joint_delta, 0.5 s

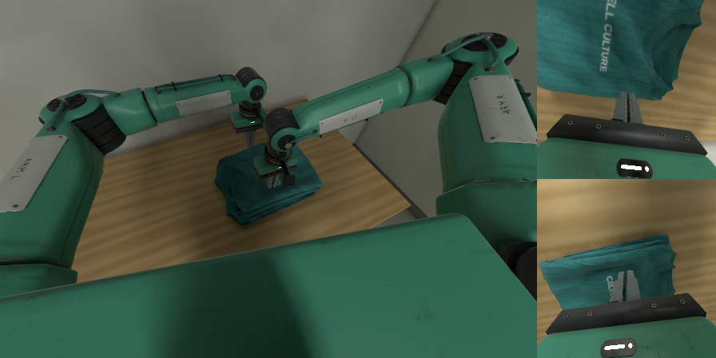R joints 98 33 -107 127 -92 70 79, 410 -73 155, -3 10 -99, -24 96 11, 4. L joints 86 10 -92 82 86 -93 -94, 596 -27 154, -4 11 -99, -24 96 11, 4. Torso joints 657. Base. Head -10 57. Camera 125 -13 634, 53 -9 -84, -18 -98 0

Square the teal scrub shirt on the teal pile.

R493517497503494492487503 L498488497487497499500503 B500500500 E501500
